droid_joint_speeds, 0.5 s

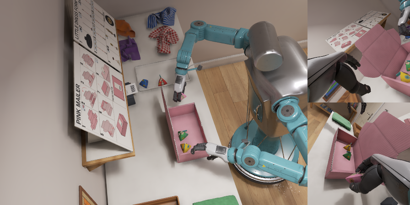R joints 101 41 -75 109 83 -66 12, 543 -85 909, 0 0 -100, 57 82 0, 35, tips 16 21 124, 21 70 125, 4 71 125. L joints 78 97 -55 131 72 -23 26, 527 309 992, 52 -24 -82, -74 35 -57, 66, tips 15 -7 125, 21 -87 126, 4 -87 125. Torso joints 159. Base. Camera 681 882 2213, 1 -59 -80, -98 15 -12

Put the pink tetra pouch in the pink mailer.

[-0.08, -0.64, -0.10, -0.61, -0.12, 0.12, -0.18, 0.79, 0.000, 0.000, 0.000, 0.000, 0.000, 0.000, 0.000, 0.000, 0.000, 0.00, 0.00, 0.00, 0.00, -0.01, -0.01, 0.01, 0.31, 0.000, 0.000, 0.000, 0.000, 0.000, 0.000, 0.000, 0.000, 0.000, -0.001, 0.000, 0.000, 0.000]
